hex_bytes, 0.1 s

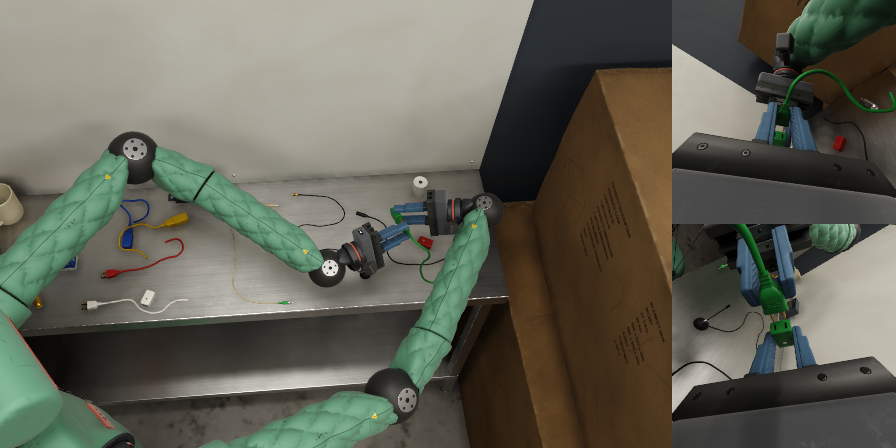R 179 1418 918, -96 24 10, -20 -93 30, 24. L 184 1394 854, 88 -4 47, 21 93 -30, 20. Camera 1624, 1 85 53, 100 -2 0

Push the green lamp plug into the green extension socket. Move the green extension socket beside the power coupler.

7FF801801800800800FF8804802802800800800FF6
